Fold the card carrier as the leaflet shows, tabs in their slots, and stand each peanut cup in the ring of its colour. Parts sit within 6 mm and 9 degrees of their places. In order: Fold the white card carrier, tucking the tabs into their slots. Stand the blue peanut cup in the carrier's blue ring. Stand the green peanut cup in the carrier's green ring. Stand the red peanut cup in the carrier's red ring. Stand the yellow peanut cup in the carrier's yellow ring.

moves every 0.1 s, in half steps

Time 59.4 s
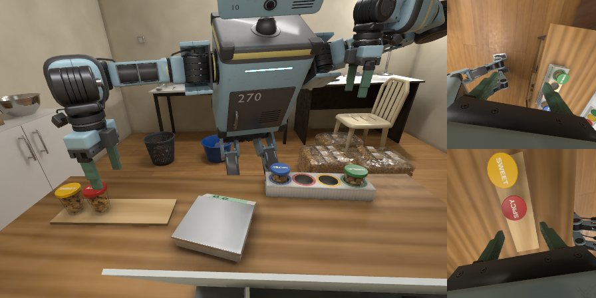C526 R427567354501600500507500600074e398516425 L603537410500600500484499401092e672491442

R434516495
R456518496
hold
R497502500
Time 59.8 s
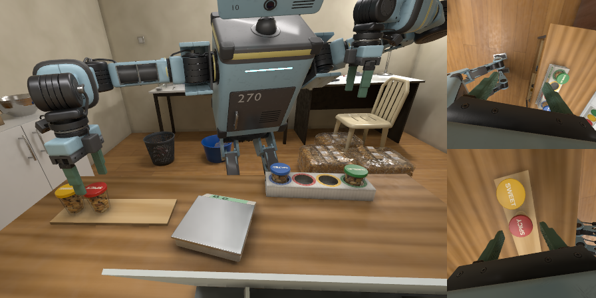C526 R419570353501600500507500600074e397517428 L603537410500600500484499401092e672491442

hold
hold
R499520499
R499538499
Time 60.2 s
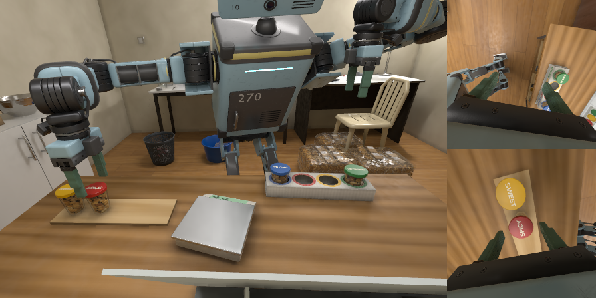C526 R419573353500600500507500600074e397517428 L603537410500600500484499401092e672491442

R497542500
R497536500
R499522499
hold
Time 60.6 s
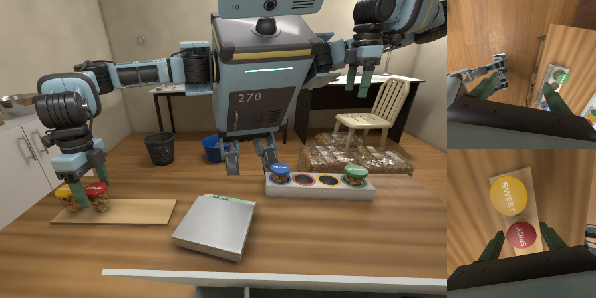C526 R419579353500600500507500600074e397518427 L603537410500600500484499401092e672491442

hold
hold
R500498500500498500477
hold
hold
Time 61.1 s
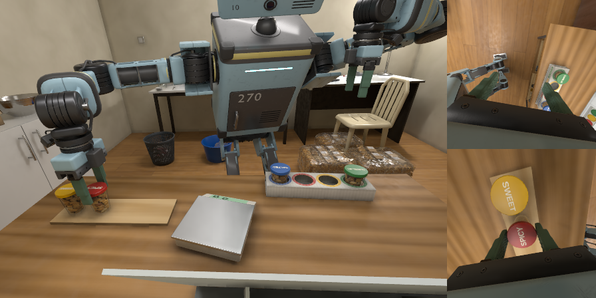C526 R419579353500600500507500600054e397518427 L603537410500600500484499401092e672491442

hold
hold
R500496500
R500486500500500500497
R500470500
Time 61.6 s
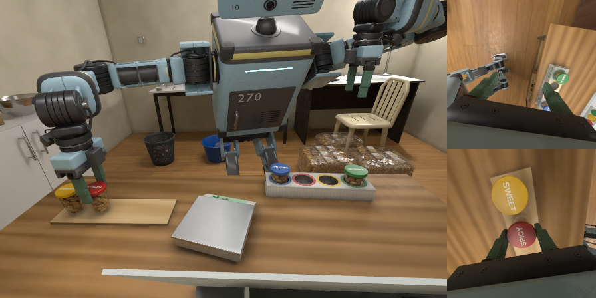C526 R419578353500600500507500600054e397518427 L603537410500600500484500401092e672491442

R500468500
R500482500
hold
hold
hold
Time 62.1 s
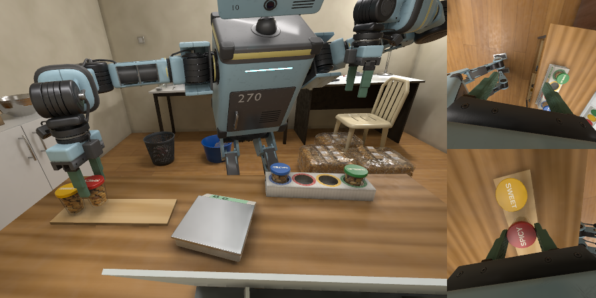C526 R419573353500600500507500600053e397517427 L603537410500600500484500401092e672491442

hold
R531484504501502501496
R563466508
R587462510
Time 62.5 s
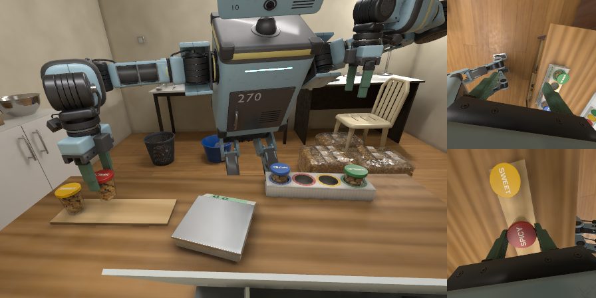C526 R428569354499600500508500600053e398517426 L603537410500600500484500401092e672491442

R599468511499502499500e511488471 Le500502500
R603478513
R606482513500502500500
R608490516501504499500
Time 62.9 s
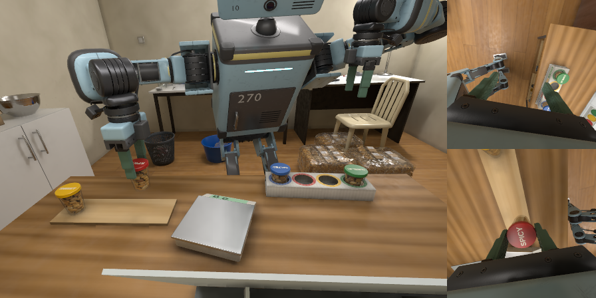C526 R450564357499600499509501600053e401515418 L603537410500600500484500401092e672491442

R607492514501504499500
R606490513e537488440
R607490514500502500500e542482438
R607490514500504500500
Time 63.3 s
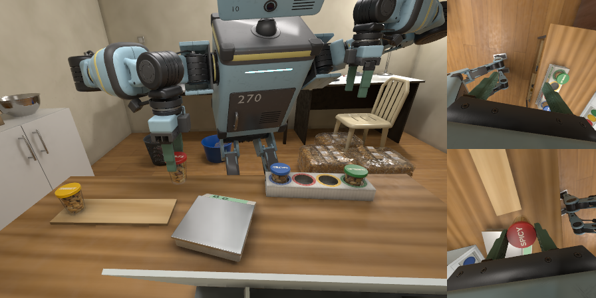C526 R473562360499600500512500599053e409513405 L603537410500600500484500401092e672492442

R607490514
R608492513500502497500
R607492511500504497500
R606492513
